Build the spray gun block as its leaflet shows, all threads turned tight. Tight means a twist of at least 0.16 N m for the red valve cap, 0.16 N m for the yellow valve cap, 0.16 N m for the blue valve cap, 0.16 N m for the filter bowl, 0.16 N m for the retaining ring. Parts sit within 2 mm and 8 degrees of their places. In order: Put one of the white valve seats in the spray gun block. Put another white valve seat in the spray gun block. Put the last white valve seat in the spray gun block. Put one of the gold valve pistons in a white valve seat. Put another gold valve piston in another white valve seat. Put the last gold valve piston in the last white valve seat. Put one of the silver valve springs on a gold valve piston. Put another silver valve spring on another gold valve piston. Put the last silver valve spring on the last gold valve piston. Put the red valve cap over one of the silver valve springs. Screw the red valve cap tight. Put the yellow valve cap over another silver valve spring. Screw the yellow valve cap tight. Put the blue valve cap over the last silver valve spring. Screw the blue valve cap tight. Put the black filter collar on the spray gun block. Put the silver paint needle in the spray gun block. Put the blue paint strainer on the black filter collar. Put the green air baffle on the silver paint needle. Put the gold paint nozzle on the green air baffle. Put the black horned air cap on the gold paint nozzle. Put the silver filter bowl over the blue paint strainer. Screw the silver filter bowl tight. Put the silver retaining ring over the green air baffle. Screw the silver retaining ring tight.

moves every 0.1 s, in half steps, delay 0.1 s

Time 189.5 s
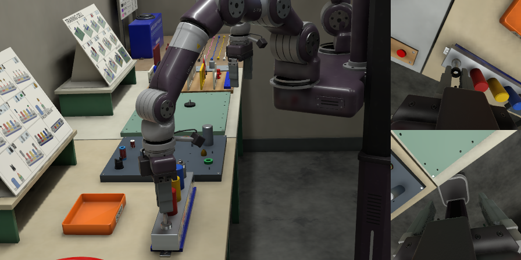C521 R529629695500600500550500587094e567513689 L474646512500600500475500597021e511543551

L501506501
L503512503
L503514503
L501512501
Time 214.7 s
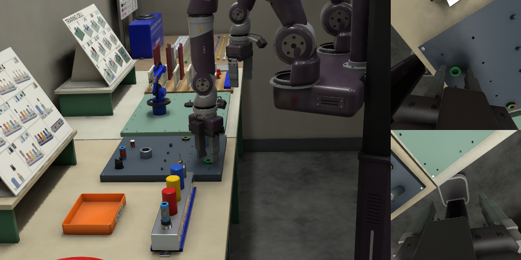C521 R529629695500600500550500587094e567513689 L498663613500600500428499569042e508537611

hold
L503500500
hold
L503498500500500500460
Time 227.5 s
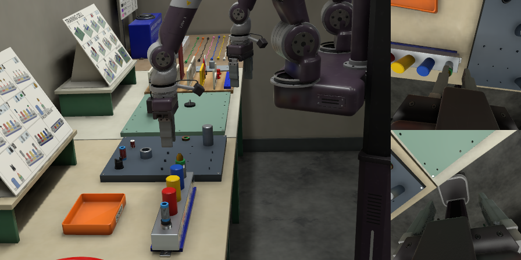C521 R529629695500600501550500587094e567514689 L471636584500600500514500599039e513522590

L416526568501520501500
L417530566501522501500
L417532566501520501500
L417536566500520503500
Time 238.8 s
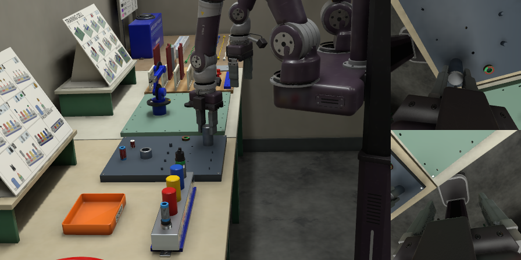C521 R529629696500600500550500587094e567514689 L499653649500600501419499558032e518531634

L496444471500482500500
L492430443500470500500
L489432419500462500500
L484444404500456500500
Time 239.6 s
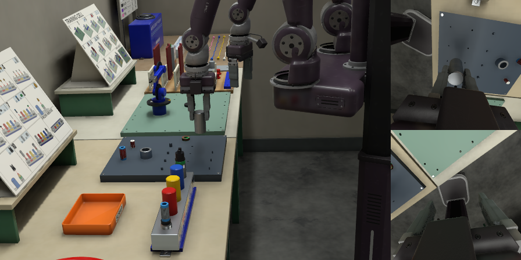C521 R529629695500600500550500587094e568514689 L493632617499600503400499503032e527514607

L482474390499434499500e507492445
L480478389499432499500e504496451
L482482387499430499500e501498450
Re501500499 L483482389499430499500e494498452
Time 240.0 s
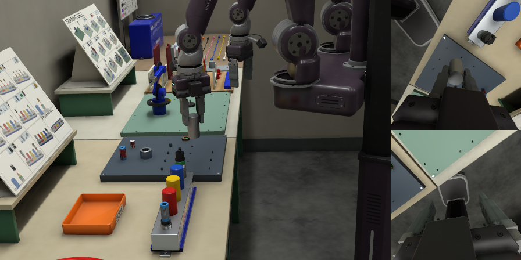C521 R529629695500600500550500587094e567513689 L488627594499600504411501455032e528513596

L482484387499428499500
L480486389499428499500
L480488389497430497500
L482490387497430497500
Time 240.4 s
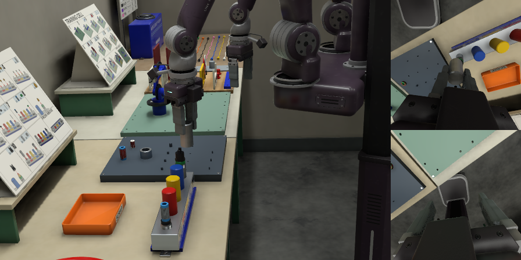C521 R529629695500600500550500587094e567514689 L485625573498600505440503420032e526513588

L482494387499432499500
L482496387499434499500
L480496386499438499500
L480498389499442499500
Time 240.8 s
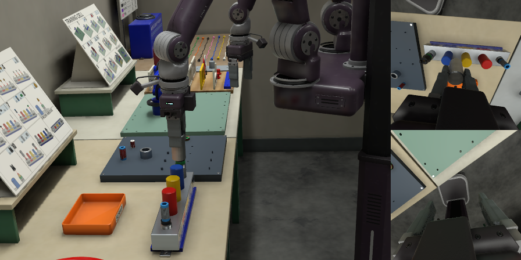C521 R529629695500600500550500587094e567514689 L480623549498600505485504401032e523517576

L482504387499444499500
L482508390499448499500
L482514393500456500500
L484520401500462500500
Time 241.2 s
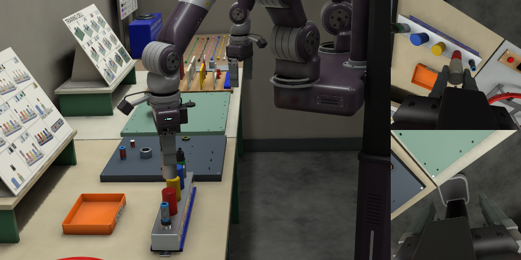C521 R529629695500600500550500587094e567514689 L476625526498600505524506403032e518525563

L490526429499474499500
L495526461497484500500
L499516484
hold
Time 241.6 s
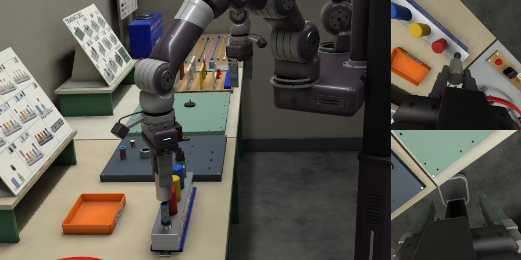C521 R529629695500600501550500587094e567514689 L474630512497600505540506409032e515535553

L501498501500500500500
L501498501
hold
L503500500
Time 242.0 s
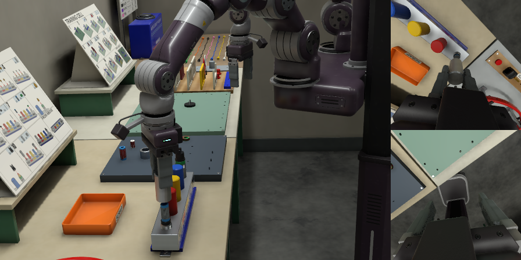C521 R529629695500600501550500587094e567514689 L473630512497600505540505409032e515536552

L503508500
L503520500
L501538501
L501548501
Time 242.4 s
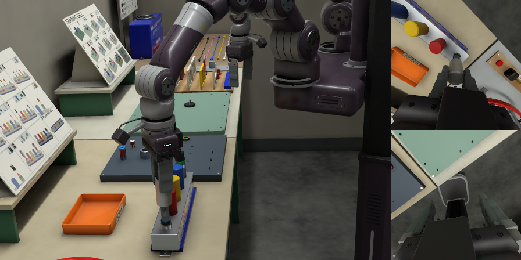C521 R529629695500600501550500587094e567514689 L474633512498600505540506409032e514537552

L501542501
L503528503
L504512502
hold
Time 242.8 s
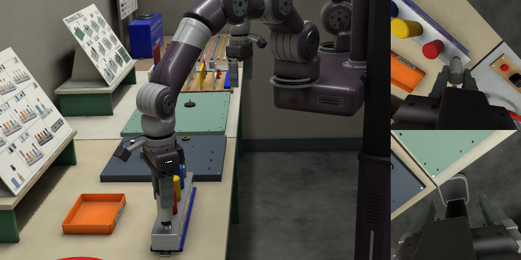C521 R529629695500600501550500587094e567514689 L473642512498600505540506409032e513543550

hold
L501498501
L501500501
L503506500
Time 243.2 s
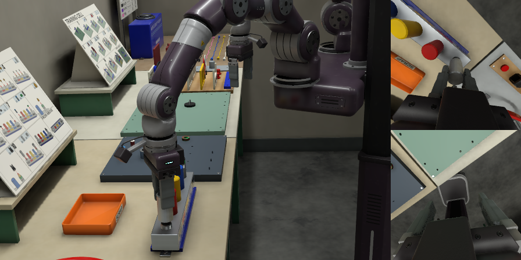C521 R529629695500600501550500587094e567514689 L473642512497600505540505409032e513543550

L504512499
L504514499
L503510500
L500502503
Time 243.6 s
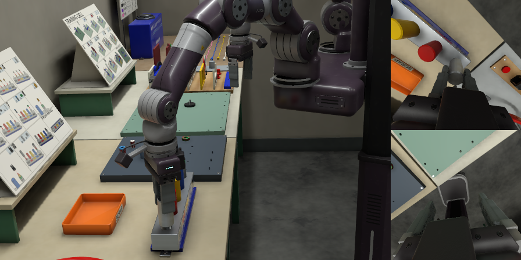C521 R529629695500600501550500587094e567514689 L474645512497600505540506409032e512545549

L500500506
L498500507
L500500506499500499500
L501500504496500498500
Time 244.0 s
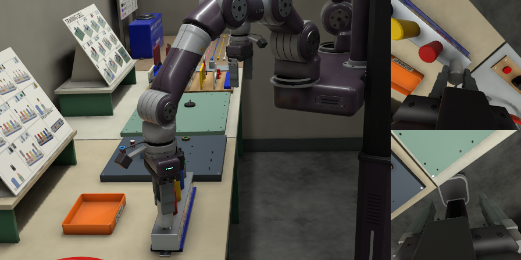C521 R529629695500600501550500587094e567514689 L473645512498600504540505409032e512545549

L501500504494500500500
L503502503496500498500
L501504501496500498500
hold
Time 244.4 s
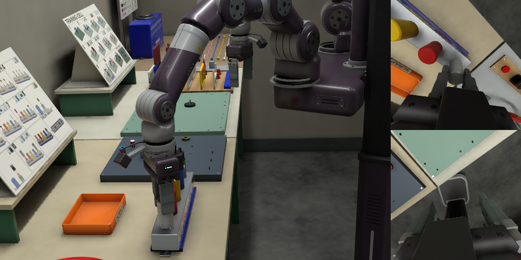C521 R529629695500600501550500587094e567514689 L473646513499600500540500408032e511545551

hold
hold
L503502500500530500500
L503502500500564500500
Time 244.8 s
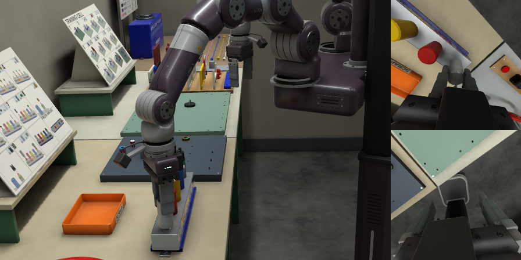C521 R529629695500600501550500587094e567514689 L473646513499600500538500408032e511545551

L501502501500588500500
L501502501500602500500
L503502500500608500500
L503502500500608500500
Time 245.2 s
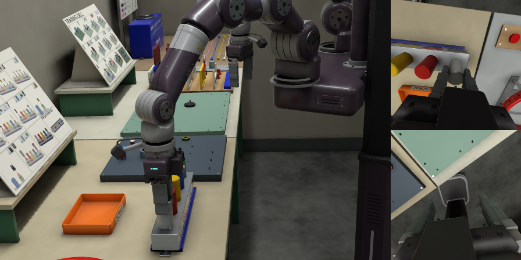C521 R529629695500600501550500587094e567514689 L473646513500600500473500404032e511545551

L501500499500608500500
L501500499500608500500
L501500499500608500500
L501500499500608500500
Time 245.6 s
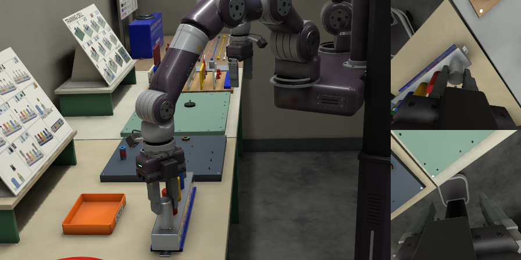C521 R529629695500600500550500587094e567514689 L473646513500600500413499451032e511545551

L501500499500608500500
L500500500501610499500
L500500500501610499500
L501500499501608499500
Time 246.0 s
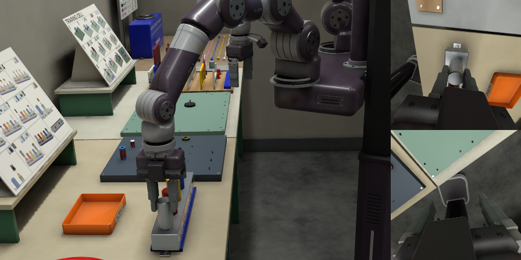C521 R529629695500600501550500587094e567514689 L473646513500600500404500529032e511545551

L501500499500606500500
L500500500500608500500
L500500500500608500500
L500500500500608500500
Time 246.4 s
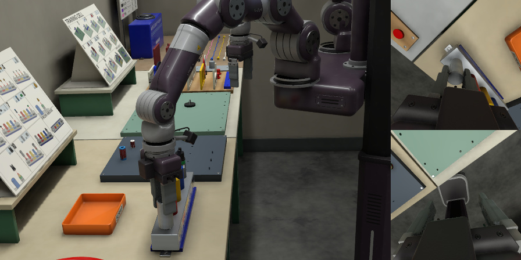C521 R529629695500600501550500587094e567514689 L473646513499600500453500588032e511545551

L500500500500608500500
L500500500501608499500
L500500500501608499500
L500500500500608500500
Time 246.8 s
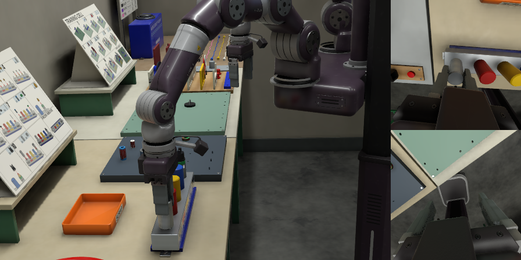C521 R529629695500600501550500587094e567514689 L473646513500600500538500592032e511545551

L500500500500610500500
L500500500500610500500
L500500500501608499500
L501500501501608499500
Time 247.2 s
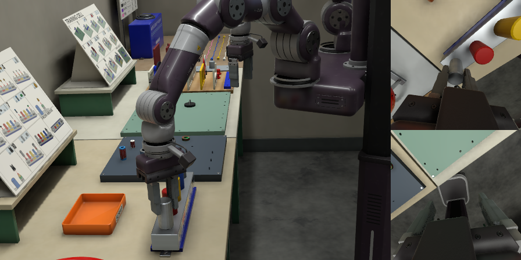C521 R529629695500600501550500587094e567514689 L473647513499600499589501545032e511545551

L501498501500608500500
L501498501500604500500
L501498501501584499500
L501498501501562499500
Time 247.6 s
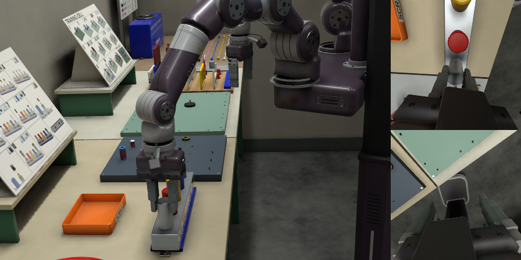C521 R529629695500600501550500587094e567514689 L473647513499600500594500465032e511545551

L501498501500534500500
hold
hold
L501498501500500500510
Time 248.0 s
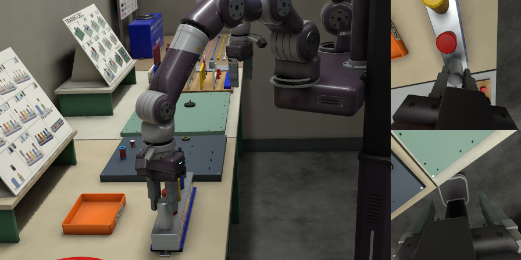C521 R529629695500600501550500587094e567514689 L473647513499600500587500452032e511545551

L501498501500500500508
hold
hold
L503498500500494500500
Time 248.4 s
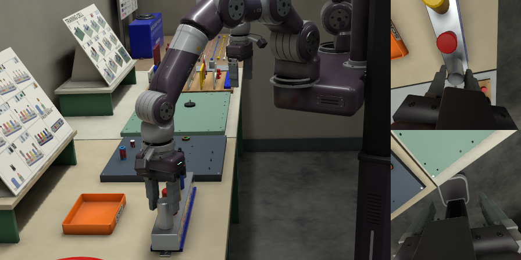C521 R529629695500600501550500587094e567514689 L473647513500600500587500451040e511545551

L503498500500470500500
L503498500500442500500
L501498501500418500500
L501498501500402500500
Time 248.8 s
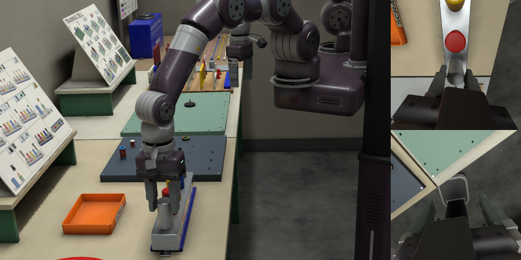C521 R529629695500600501550500587094e567514689 L473647513500600500599500488040e511545551

L501498501500398500500
L503498500500396500500
L503498500500396500500
L501496501499396499500
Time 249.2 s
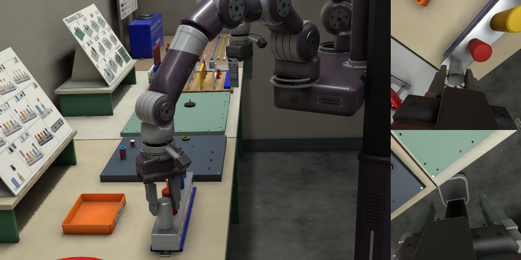C521 R529629695500600501550500587094e567514689 L473647512499600500585500553040e511545550

L501496501499396499500
L501498501500396500500
L503498500499396501500
L503498500500396500500
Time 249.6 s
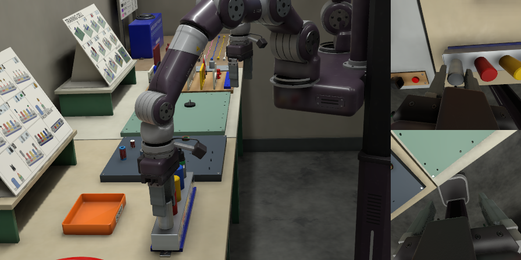C521 R529629695500600501550500587094e567514689 L473647513500600500525500597040e511545550

L503498503500396500500
L503498503500396500500
L501496501500394500500
L503498500500396500500
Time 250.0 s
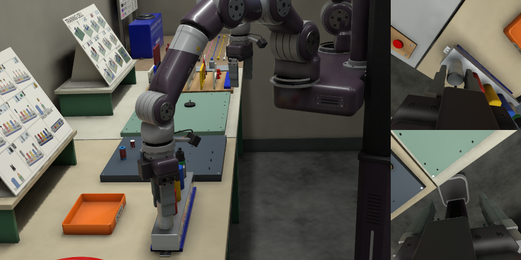C521 R529629695500600501550500587094e567514689 L473647513500600500450500587040e511545551

L503498500500396500500
L503498500500396500500
L501498501500394500500
L501498501499396499500
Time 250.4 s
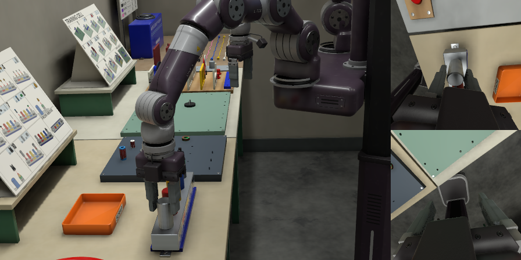C521 R529629695500600501550500587094e567514689 L473647512500600500404500526040e511545550

L501496501497398500500
L501496501499396501500
L503498500500396500500
L503498500500398500500
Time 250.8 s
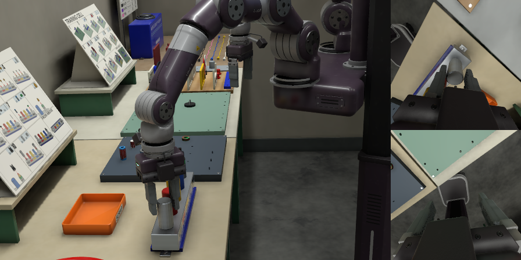C521 R529629695500600501550500587094e567514689 L473647513500600500412500452040e511545551

L501498501499418501500
L501498501499442501500
L504498502500468500500
hold
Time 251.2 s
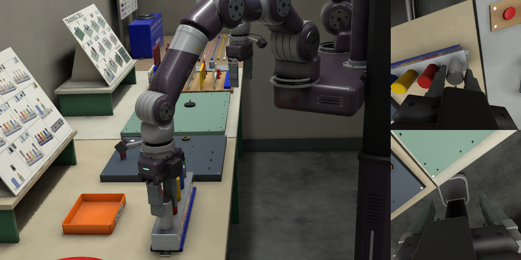C521 R529629695500600501550500587094e567514689 L473647512500600500450500413040e511545551

hold
L501498501500500500460
hold
hold
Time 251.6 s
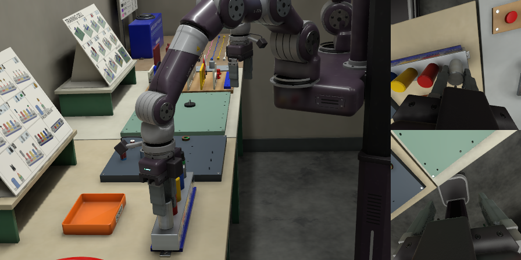C521 R529629695500600501550500587094e567514689 L473647513500600500452500412032e511545550

hold
L500496500499506501500
L500496500500530500500
L500496500500560500500
L500496500500584500500
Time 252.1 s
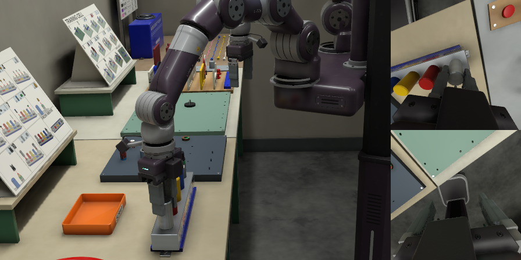C521 R529629695500600501550500587094e567514689 L473647513500600500439500421032e511545550

L500496500501598501500
L500496500501602501500
L500496500501606501500
L500496500500604500500
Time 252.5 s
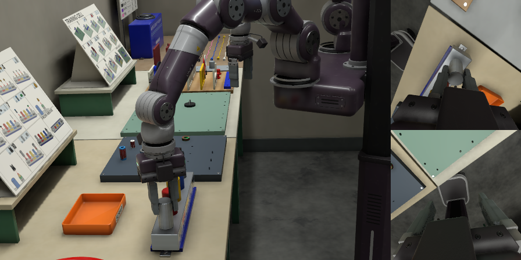C521 R529629695500600501550500587094e567514689 L473647513500600500401500489032e511545551

L500496500500606500500
L500496500501606501500
L501496501501606501500
L501496501500606500500
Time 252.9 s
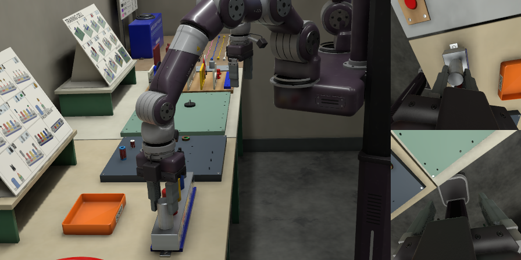C521 R529629695500600501550500587094e567514689 L473647513500600500416500554032e511545551

L501496501500604500500
L501496501500606500500
L501496501501604499500
L500496500501604499500
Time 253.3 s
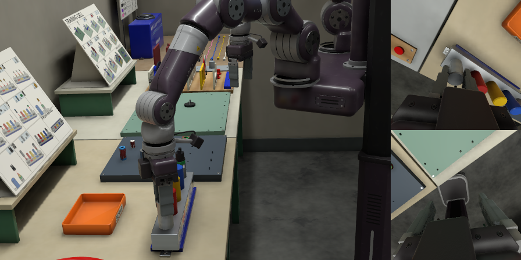C521 R529629695500600501550500587094e567514689 L473647513500600499478500597032e511545551

L500496500500606500500
L500496500501606501500
L500496500501604501500
L500496500500604500500
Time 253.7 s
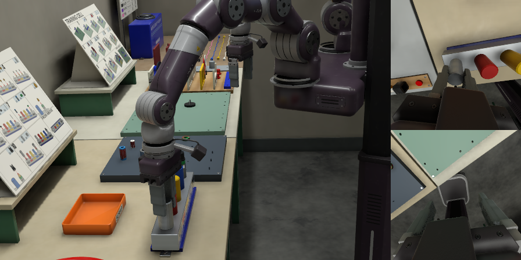C521 R529629695500600501550500587094e567514689 L473647513500600500552501585032e511545551

L500496500500604500500
L500496500501604499500
L500496500501604499500
L500494500501604499500
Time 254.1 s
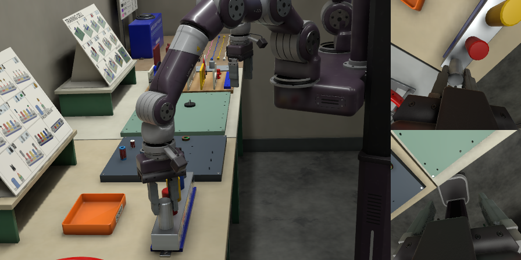C521 R529629695500600501550500587094e567514689 L473647513500600500597501524032e511545551

L500494500500600500500
L500494500500582500500
L500494500500562500500
L500494500500532500500
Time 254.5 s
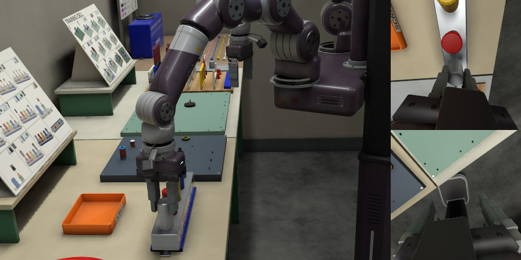C521 R529629695500600501550500587094e567514689 L473647513500600500589500455032e511545551

L500494500500510500500
hold
hold
L500494500500500500510
L500494500500500500508
